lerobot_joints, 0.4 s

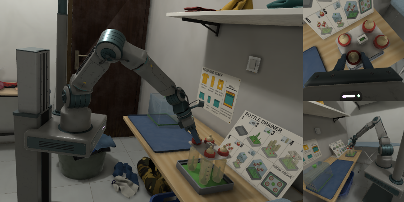R joints 53 42 59 112 -84 27 -119, 647 -75 181, 57 0 -82, -3 -100 -2, 45. Torso joints 512. Base. Camera 421 -1071 625, 0 96 -29, 99 4 12
{"j1.pos": 53.2, "j2.pos": 42.0, "j3.pos": 59.0, "j4.pos": 111.9, "j5.pos": -83.6, "j6.pos": 27.2, "j7.pos": -118.5, "grip.pos": 40, "t1.pos": 511.8, "forward.pos": 0.0, "left.pos": 0.0, "turn_left.pos": 0.0}

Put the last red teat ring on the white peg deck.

{"j1.pos": 52.7, "j2.pos": 42.3, "j3.pos": 58.1, "j4.pos": 112.1, "j5.pos": -85.0, "j6.pos": 26.7, "j7.pos": -117.2, "grip.pos": 32, "t1.pos": 511.8, "forward.pos": 0.0, "left.pos": 0.0, "turn_left.pos": 0.0}
